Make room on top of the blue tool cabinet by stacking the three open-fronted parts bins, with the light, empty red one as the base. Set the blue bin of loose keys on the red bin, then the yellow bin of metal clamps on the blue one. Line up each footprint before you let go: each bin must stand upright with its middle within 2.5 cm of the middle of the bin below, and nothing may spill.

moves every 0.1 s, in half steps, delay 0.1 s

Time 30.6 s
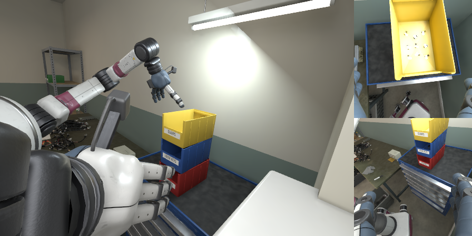C516 R479541304497549587599513496126t500425645i523574647m500574647r477574647e417500208 L488531424542587527554500416126t500594633i523408635m500408635r477408635e409514457

L449496476
L475500487
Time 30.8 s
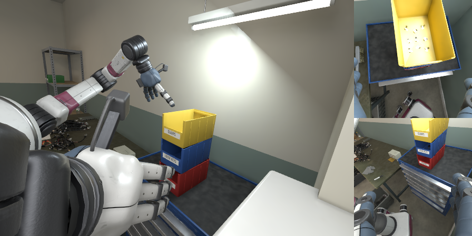C516 R479541304497549587599513496126t500425645i523574647m500574647r477574647e417500208 L482530422543586526553499415126t500594633i523408635m500408635r477408635e407514458

hold
hold
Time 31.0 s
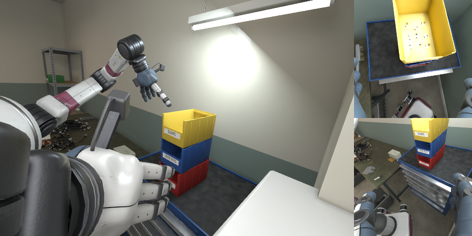C516 R479541304497549587599513496126t500425645i523574647m500574647r477574647e417500208 L481530421543586526553499415126t500594633i523408635m500408635r477408635e407514458

L498502499
hold
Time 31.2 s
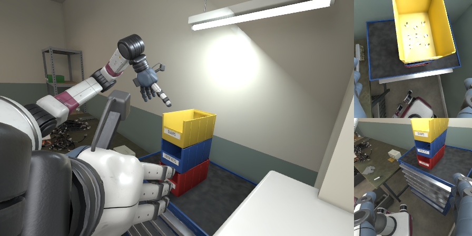C516 R479541304497549587599513496126t500425645i523574647m500574647r477574647e417500208 L481530421543587526553499415126t500594633i523408635m500408635r477408635e407514458

L500500500
hold
hold
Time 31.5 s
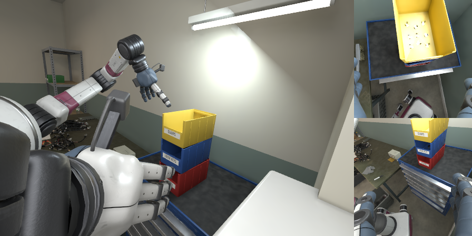C516 R479541304497549587599513496126t500425645i523574647m500574647r477574647e417500208 L481530421543587526553499415126t500594633i523408635m500408635r477408635e407514458

hold
hold
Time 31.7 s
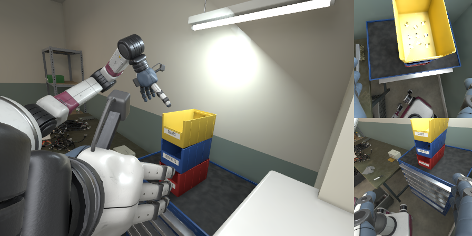C516 R479541304497549587599513496126t500425645i523574647m500574647r477574647e417500208 L481530421543587526553499415126t500594633i523408635m500408635r477408635e407514458

hold
hold
